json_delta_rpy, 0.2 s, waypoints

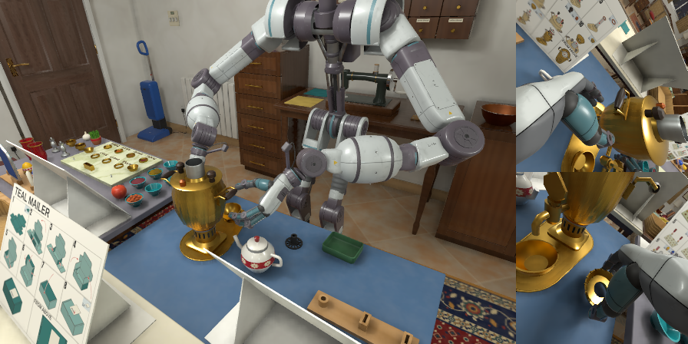R 616 -222 -9, -1 0 -100, 99 16 -1, 89, tips 22 4 154, 30 114 155, 6 114 154. L 676 71 128, 32 -90 -29, -73 -43 53, 78, tips 21 -9 153, 30 -107 154, 6 -107 154. Base. Camera 1222 634 662, -66 -57 -49, -64 77 -4

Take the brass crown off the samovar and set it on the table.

{"right": {"position": {"x": 0.0, "y": 0.0, "z": -8.0}, "rotation": {"roll": 0.0, "pitch": -0.2, "yaw": 0.0}, "grip": 0.63, "thumb": {"thumb_x": 0.8, "thumb_y": 14.1, "thumb_z": 0.5}, "index": {"index_x": 0.0, "index_y": -10.9, "index_z": 0.4}, "middle": {"middle_x": 0.1, "middle_y": -3.9, "middle_z": -0.1}}, "left": {"position": {"x": 3.6, "y": -7.4, "z": -4.0}, "rotation": {"roll": -0.3, "pitch": 0.0, "yaw": 0.3}, "grip": 0.66, "thumb": {"thumb_x": 0.1, "thumb_y": 0.4, "thumb_z": 0.0}, "index": {"index_x": 0.0, "index_y": -0.2, "index_z": 0.0}, "middle": {"middle_x": -0.5, "middle_y": -0.4, "middle_z": 0.0}}, "base": {"forward": 0.3, "left": -0.1, "turn_left": 0.0}}
